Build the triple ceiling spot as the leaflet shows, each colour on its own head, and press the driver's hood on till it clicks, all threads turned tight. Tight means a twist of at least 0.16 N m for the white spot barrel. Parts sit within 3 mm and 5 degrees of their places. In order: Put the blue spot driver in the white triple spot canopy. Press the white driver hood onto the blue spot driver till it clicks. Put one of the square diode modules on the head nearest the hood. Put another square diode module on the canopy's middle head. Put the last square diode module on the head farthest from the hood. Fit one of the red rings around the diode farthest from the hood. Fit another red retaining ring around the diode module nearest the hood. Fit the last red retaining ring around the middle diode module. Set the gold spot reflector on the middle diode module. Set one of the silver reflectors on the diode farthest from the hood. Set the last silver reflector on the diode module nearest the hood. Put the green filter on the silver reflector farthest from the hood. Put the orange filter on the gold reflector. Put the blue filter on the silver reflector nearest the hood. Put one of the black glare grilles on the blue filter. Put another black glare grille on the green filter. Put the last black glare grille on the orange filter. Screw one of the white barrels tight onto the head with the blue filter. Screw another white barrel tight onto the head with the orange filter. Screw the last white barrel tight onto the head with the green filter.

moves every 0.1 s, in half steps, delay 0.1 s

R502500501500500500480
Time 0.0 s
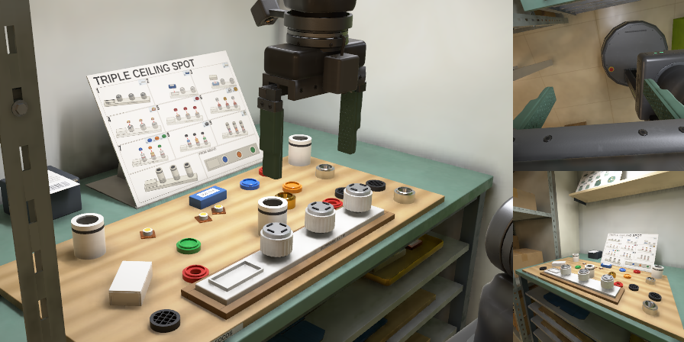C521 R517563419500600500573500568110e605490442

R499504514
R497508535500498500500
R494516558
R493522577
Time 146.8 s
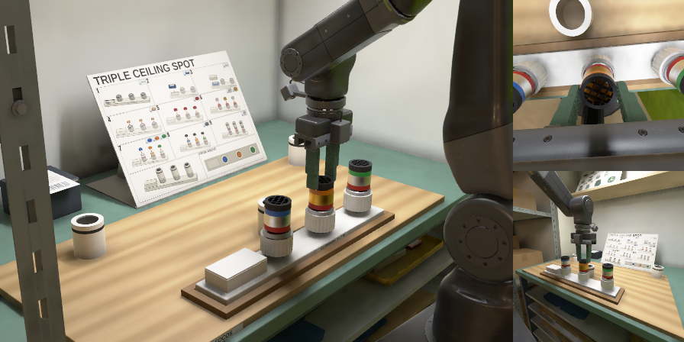C521 R531612523500600500567500575044e570492465

hold
hold
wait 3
R501488498
R500474500
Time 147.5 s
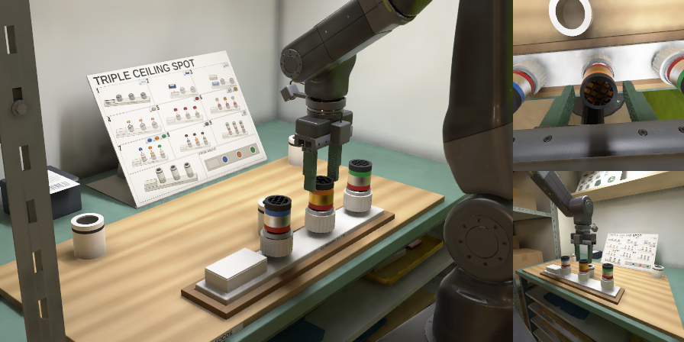C521 R531612523500600500567500575059e570492466

R489466504
R477468510500498500511
R464488515500484500500
R454510521500470500500
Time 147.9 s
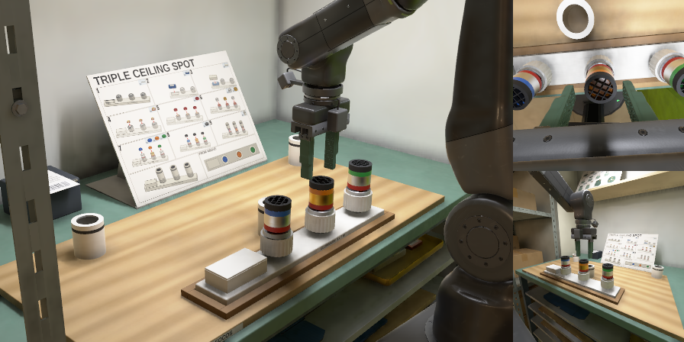C521 R529606524500600500566500575059e571491464

R452524521500464500500
R456528519500464500500
R457530518502464501500
R460532517502464501500
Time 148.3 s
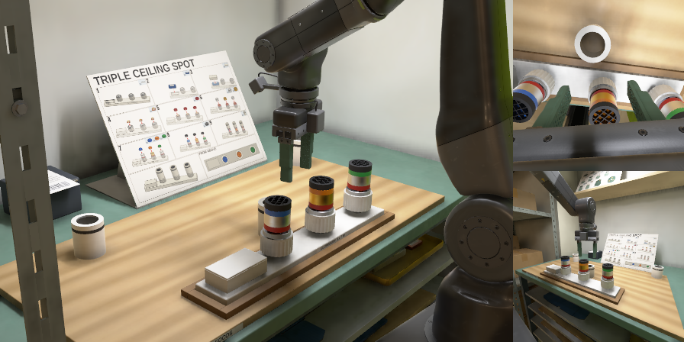C521 R518611529501600500543500590070e560495472

R465532514500464500500
R472528511499464502500
R484522508499464502500
R492516504502466501500
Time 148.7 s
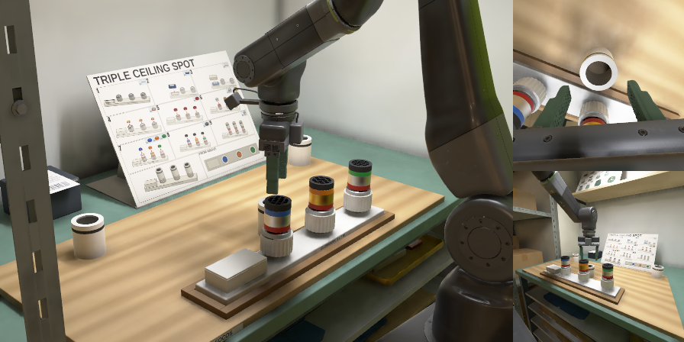C521 R511617532500600500519500598070e554497477

R497508500502478501500
R501502498
hold
hold
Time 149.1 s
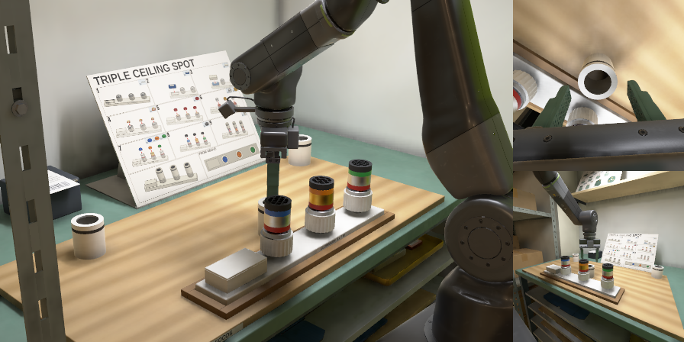C521 R510619532500600500503500600070e552498478

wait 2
R501520498
R502540497
R502544497
R501538498
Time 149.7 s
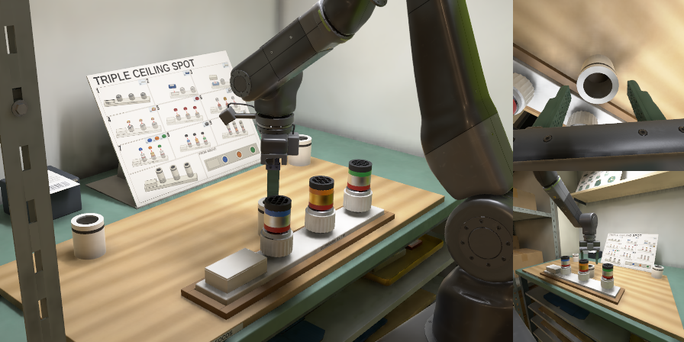C521 R510625532500600500503500600070e548501481

R501528498
R501520498
R501508498
R501502498
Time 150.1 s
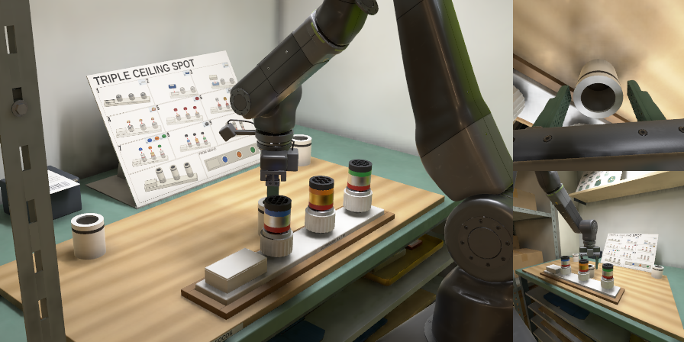C521 R510631532500600500503500600070e546502483

R501500498500500500474
hold
hold
R503500500
hold
